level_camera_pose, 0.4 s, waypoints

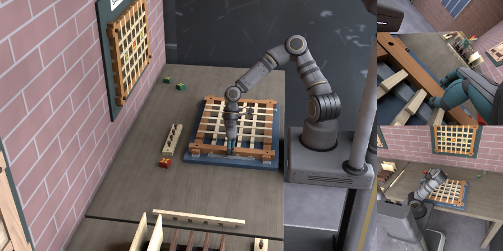R 149 1045 1452, 0 100 0, -17 0 -98, 25, tips 13 21 104, 15 59 105, 3 59 105. Base. Camera 1072, -1 54 84, 100 2 0
R537761613500600500483500402025t500500500i500500500m500500500 B500500500

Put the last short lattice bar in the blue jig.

R537764613500600500482500402010t504534485i502477491m501487495
